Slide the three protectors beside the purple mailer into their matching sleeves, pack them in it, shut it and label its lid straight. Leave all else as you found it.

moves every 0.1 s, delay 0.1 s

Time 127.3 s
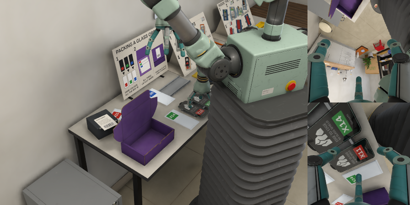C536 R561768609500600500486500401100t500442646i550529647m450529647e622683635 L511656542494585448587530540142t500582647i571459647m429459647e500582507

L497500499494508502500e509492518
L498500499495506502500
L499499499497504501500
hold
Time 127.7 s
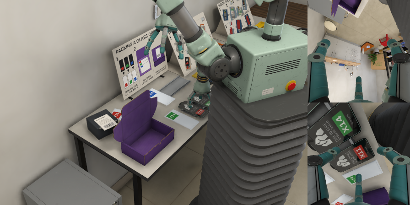C536 R561767609500600500486500401100t500442646i550529647m450529647e622683635 L509656542487581443589535529142t500582647i571459647m429459647e504579512

L501499499500501500500
hold
hold
L502498500
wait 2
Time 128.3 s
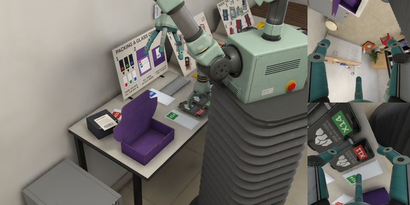C536 R561768609500600500486500401100t500442646i550529647m450529647e622683635 L508656542486581443590535527142t500582647i571459647m429459647e504579513

L500499498501499500500
L498498497502497501500
L495498495504495501500
L492498494505493501500
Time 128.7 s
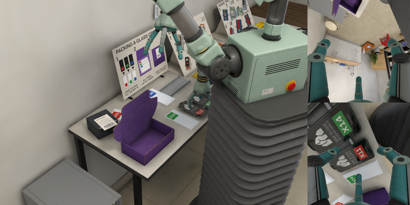C536 R561768609500600500486500401100t500442646i550529647m450529647e622683635 L508656542487581443589535529142t500582647i571459647m429459647e504579512

L489498493507492501500
L486498491508490501500
L483499490509488501500
L481501488510486501500
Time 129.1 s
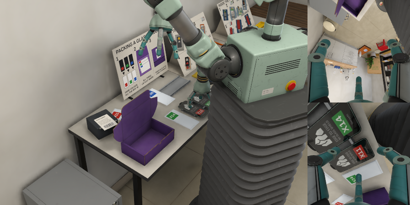C536 R561768609500600500486500401100t500442646i550529647m450529647e622683635 L504656540492586449585533541142t500582647i571459647m429459647e502581505

L479503487511485501500
L478505485512484500500
L477508485513483499500
L477511485513482498500
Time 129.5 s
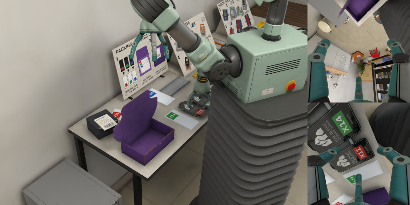C536 R561768609500600500486500401100t500442646i550529647m450529647e622683635 L496657536500592460576526560142t500582647i571459647m429459647e498587492

L476515486513482498500
L477519487513482497500e482543464
L477523490512482496500e480548468
L479527493512483494500e478553473
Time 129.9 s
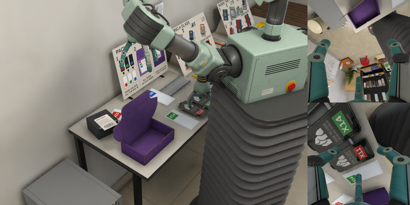C536 R561768609500600500486500401100t500442646i550529647m450529647e622683635 L488663531510597477561513578142t500582647i571459647m429459647e494599477

L480531498511484494500e478554480
L482534503510486493500e477556486
L485536509508487493500e476557494
L487536515507489493500e475557503
